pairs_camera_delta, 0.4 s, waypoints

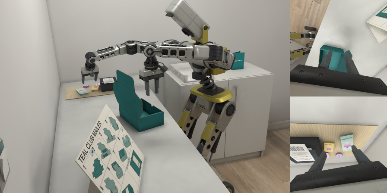R -393 -112 2034, -18 68 71, -87 23 -44, 80. L 35 -22 1410, 5 93 37, -87 22 -45, 40. Base. Camera 1534, -5 -93 -37

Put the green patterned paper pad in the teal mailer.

R: position x=-8 y=-2 z=+12 rotation rx=+0.2 ry=-0.5 rz=+0.2 | L: position x=-1 y=+0 z=+0 rotation rx=+0.0 ry=-0.1 rz=+0.0 | base forward=+0 left=+0 turn_left=+0.0
